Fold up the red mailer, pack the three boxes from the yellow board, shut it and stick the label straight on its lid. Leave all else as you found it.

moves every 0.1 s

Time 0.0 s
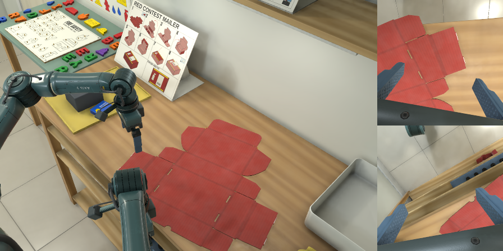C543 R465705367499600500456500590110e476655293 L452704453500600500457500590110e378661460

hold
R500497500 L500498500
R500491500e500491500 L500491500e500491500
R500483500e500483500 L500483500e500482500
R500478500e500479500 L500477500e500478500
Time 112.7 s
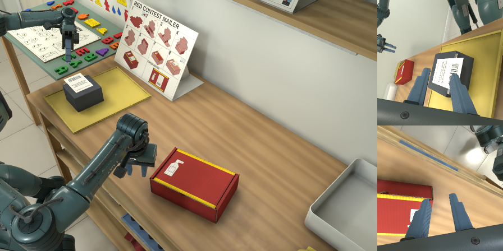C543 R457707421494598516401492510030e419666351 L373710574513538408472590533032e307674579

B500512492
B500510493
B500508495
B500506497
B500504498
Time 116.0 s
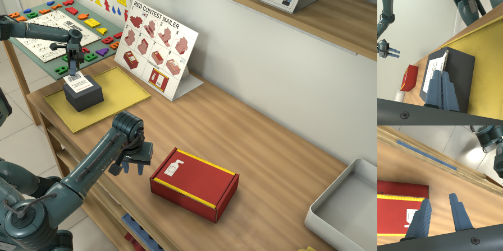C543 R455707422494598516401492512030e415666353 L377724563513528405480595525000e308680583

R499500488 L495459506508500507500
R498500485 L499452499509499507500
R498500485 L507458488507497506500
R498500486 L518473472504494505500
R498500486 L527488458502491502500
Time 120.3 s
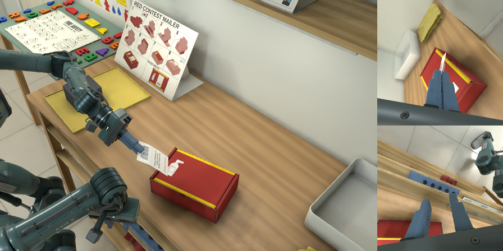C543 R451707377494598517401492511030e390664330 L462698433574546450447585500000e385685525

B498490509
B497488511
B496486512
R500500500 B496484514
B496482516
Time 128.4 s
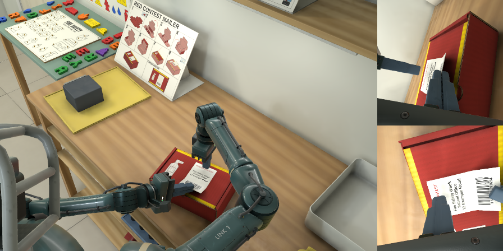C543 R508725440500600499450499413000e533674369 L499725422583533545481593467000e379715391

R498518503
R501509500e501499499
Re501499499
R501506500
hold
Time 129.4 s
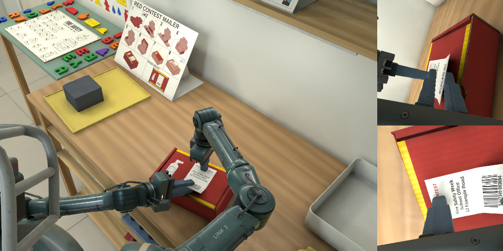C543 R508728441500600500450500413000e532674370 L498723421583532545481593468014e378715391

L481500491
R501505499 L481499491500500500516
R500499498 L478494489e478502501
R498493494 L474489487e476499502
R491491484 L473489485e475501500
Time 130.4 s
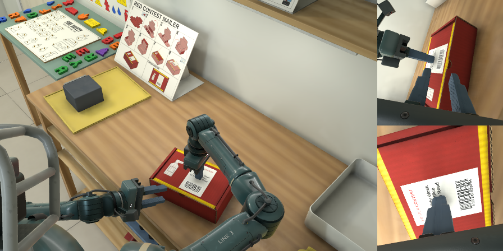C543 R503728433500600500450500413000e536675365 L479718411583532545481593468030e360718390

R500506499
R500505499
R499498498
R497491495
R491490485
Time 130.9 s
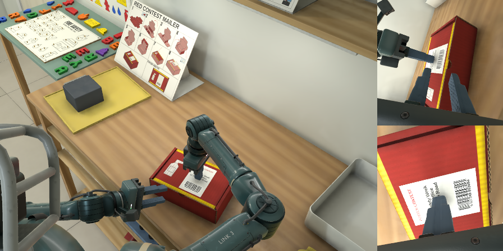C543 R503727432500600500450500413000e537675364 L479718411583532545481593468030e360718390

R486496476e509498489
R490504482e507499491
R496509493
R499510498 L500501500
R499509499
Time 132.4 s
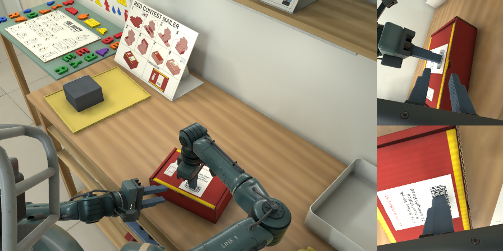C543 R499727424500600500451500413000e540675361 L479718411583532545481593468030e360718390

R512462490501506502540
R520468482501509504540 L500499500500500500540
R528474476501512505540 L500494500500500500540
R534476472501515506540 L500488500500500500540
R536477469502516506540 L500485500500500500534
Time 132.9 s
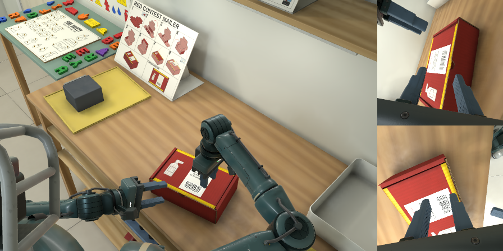C543 R511710413493600503435498424036e549669346 L479715411583532545482593468049e360717391

R536479469502516506539 L501485500
R536479469501516506500 L501485500e503491508
R534480471501514505500 L500486500
R520487483501509503500 L499492500
R506496495
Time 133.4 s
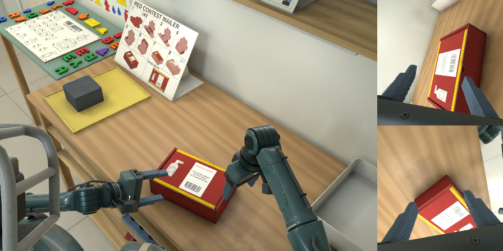C543 R528699398485598509417493444075e555665323 L479708411583532545481593468074e362713394

R500501500499500500500 L500500501
R500501500
hold
hold
hold
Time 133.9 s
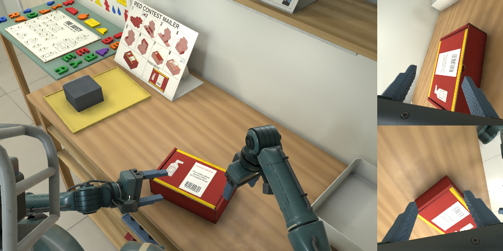C543 R528699398485599509417492444075e555665323 L479708411583532545481593468074e362713394

hold
hold
hold
hold
hold
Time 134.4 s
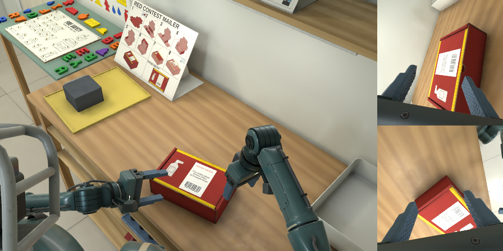C543 R528699398485599509417492444075e555665323 L479708411583532545481593468074e362713394

done
